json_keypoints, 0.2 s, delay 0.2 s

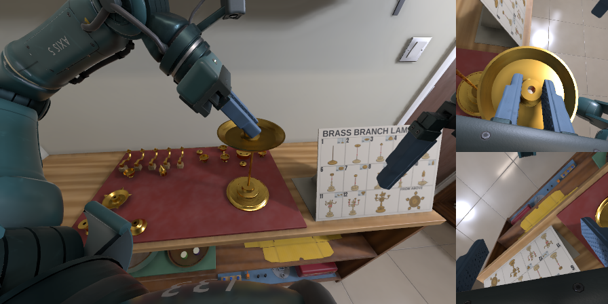R 320 -148 343, 0 0 -100, 0 100 0, 110. L 336 105 367, 29 -63 -72, -91 -42 0, 23. Base. Head 26 37. Camera 108 38 487, 72 35 -60, 44 -90 0
{"right": {"points": [319.7, -148.4, 462.6, 319.7, -213.4, 342.6, 319.7, -83.4, 342.7]}, "left": {"points": [300.6, 180.7, 453.9, 316.2, 96.2, 367.4, 355.3, 114.5, 367.3]}, "base": [0.0, 0.0, 0.000], "head": [0.451, 0.649]}

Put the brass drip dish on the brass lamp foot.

{"right": {"points": [319.6, -148.5, 462.7, 319.6, -213.5, 342.7, 319.6, -83.5, 342.7]}, "left": {"points": [324.0, 170.6, 453.2, 350.2, 91.0, 366.8, 368.3, 99.5, 366.7]}, "base": [-0.1, -0.1, 0.000]}
